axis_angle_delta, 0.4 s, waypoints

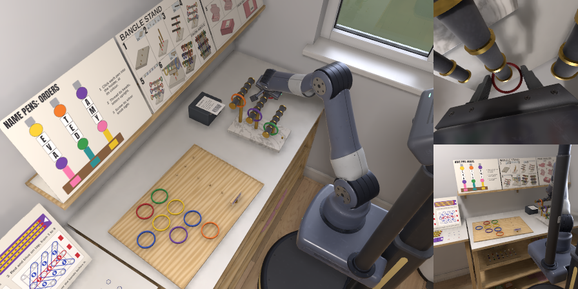R 549 -347 952, 22 -54 -81, 97 0 26, 66. Base. Camera 90 815 2078, 34 -54 -77, -85 -53 0

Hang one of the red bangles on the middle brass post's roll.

position: -0.2 4.4 -0.1; gripper: 5.8
base: 0.0 0.0 0.0
